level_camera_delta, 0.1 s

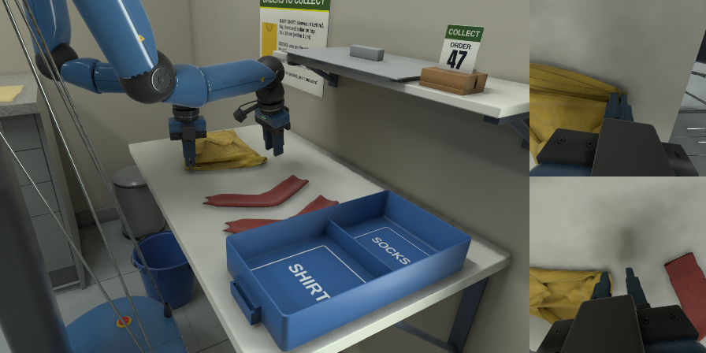R 31 375 952, 9 97 25, 58 15 -80, 28. L -203 412 936, -1 100 0, -96 0 -27, 3. Base. Camera 1257, 1 44 90, 100 -1 0

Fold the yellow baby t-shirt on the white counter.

R488502512494506499503 L500500500500500500499 B500500500
